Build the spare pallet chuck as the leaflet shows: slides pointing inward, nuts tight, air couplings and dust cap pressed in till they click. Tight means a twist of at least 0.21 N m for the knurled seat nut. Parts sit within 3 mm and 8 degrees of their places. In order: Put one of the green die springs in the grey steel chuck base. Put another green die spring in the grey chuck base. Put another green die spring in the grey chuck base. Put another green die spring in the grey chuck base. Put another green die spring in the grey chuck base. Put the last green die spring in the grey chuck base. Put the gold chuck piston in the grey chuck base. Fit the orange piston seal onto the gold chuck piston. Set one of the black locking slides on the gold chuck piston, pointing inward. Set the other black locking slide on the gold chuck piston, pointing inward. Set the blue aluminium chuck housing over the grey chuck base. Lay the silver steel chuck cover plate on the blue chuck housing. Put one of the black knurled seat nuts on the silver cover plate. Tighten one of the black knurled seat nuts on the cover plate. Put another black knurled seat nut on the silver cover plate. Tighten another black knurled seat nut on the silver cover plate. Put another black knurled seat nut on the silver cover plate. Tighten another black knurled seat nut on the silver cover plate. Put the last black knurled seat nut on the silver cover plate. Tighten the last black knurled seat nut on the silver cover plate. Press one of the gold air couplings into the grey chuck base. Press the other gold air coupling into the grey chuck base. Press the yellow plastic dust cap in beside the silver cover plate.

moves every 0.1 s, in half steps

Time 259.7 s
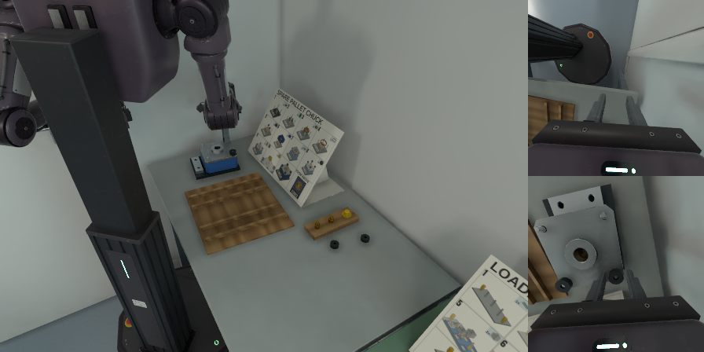C538 R455692561500600500475500597037e466615474 L370667517500600500448500585037e344601434

hold
R499484498
R501470496500498500500
R503462482500490500500
R507462465500482500511
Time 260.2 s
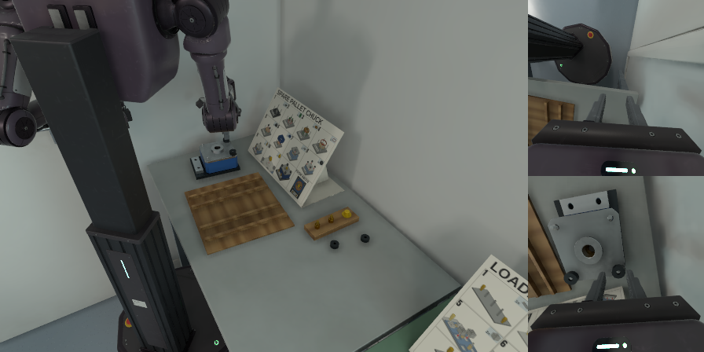C538 R455685559500600500470500595037e465616471 L370667517500600500448500585037e344601434

R514474438500476500500
R522488417500472500500
R533496403500472500500
R540500399500472500500
R545502400500472500500
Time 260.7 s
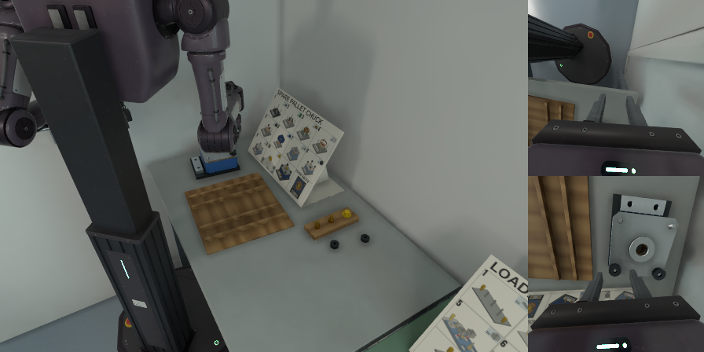C538 R464682535500600501446499584048e466618449 L370667517500600500448500585037e344601433

R547500402498472499500
R550500403498472499500
R550500405500472500500
R550500405500472500500
R550500403498474501500e485476440
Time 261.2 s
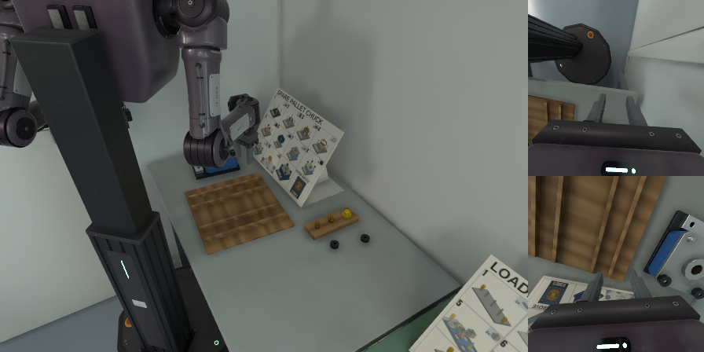C538 R478682508500600501425499566048e462613426 L370667517500600500448500585037e344601434

R550500405498474501500e487476446
R550500405500476500500e487472446
R550502405500480500500e489472447
R552500404499482498500
R552500404498486499500
